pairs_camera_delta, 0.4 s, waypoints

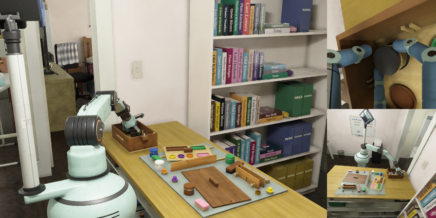R -188 131 2187, 25 53 81, -27 84 -47, 43, tips 0 -26 144, 30 11 145, -29 11 145. Base. Camera 1586, -1 -96 -28

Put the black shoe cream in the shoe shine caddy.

position x=+0 y=+0 z=+0 grip=+20 thumb thumb_x=+0 thumb_y=-14 thumb_z=+3 index index_x=+4 index_y=+10 index_z=+2 middle middle_x=-6 middle_y=+9 middle_z=+1
